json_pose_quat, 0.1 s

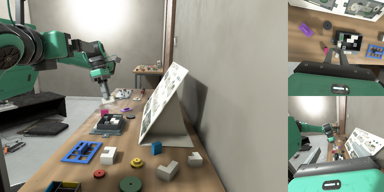R 478 -234 1116, 10 99 -7, 99 -9 14, 110. L 488 84 918, 27 -10 -96, -6 -99 9, 23. Base. Camera 696 -688 1124, -5 97 -25, 100 6 2
{"right": {"position": [0.478, -0.234, 1.116], "rotation": [0.423, -0.506, -0.528, -0.535], "gripper": 0.110}, "left": {"position": [0.488, 0.084, 0.918], "rotation": [0.048, 0.989, -0.022, 0.138], "gripper": 0.023}, "base": [0.000, 0.000, 0.000]}

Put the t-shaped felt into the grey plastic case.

{"left": {"position": [0.505, 0.034, 0.917], "rotation": [0.049, 0.993, 0.002, 0.104], "gripper": 0.019}}
